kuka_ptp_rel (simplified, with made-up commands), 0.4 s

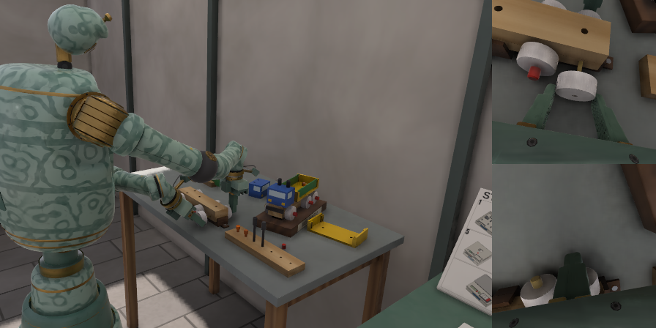R joints 64 7 -62 51 84 -103 -110, 572 -103 31, 0 0 -100, -1 -100 0, 0. L joints 32 -6 -75 87 15 -106 109, 417 -102 30, 70 -1 -72, -1 -100 0, 49. Torso joints 355. Base. Camera -305 -1196 658, 62 72 -31, 77 -64 4

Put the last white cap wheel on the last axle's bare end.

L: PTP_REL {A1 0.37, A2 -0.09, A3 0.11, A4 -0.55, A5 0.07, A6 0.53, A7 -0.22}
L: GRIP(38.6)
